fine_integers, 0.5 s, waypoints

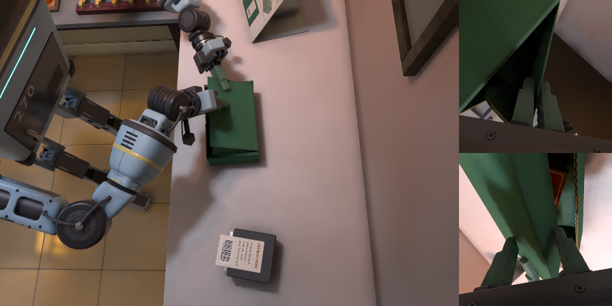R 512 115 124, 29 44 -85, -86 -28 -44, 45. L 517 180 116, 61 -75 -26, 49 10 87, 6. Base. Camera 736 -255 1005, -16 27 -95, 96 27 -9
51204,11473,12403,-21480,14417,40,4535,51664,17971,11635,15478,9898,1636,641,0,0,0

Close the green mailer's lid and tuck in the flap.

50675,11289,10265,-20641,13405,-1160,4501,50805,17640,9733,15608,8538,3063,0,-3,0,0
